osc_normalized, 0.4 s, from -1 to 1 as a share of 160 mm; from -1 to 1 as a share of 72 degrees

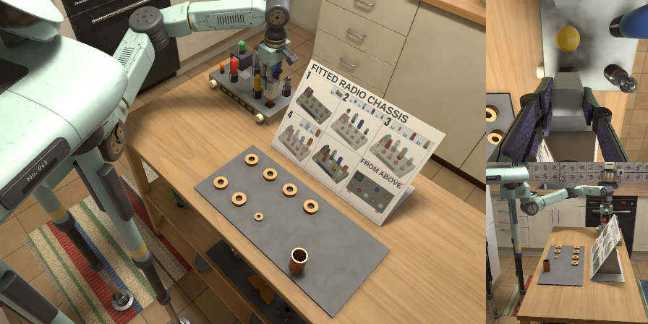R 729 -263 147, 0 0 -100, 92 -38 0, 33. Base. Camera -177 -581 908, 57 27 -77, 42 -91 0

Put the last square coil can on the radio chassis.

[0.000, -0.002, -0.179, 0.000, 0.000, 0.000, 0.63, 0.000, 0.000, 0.000]
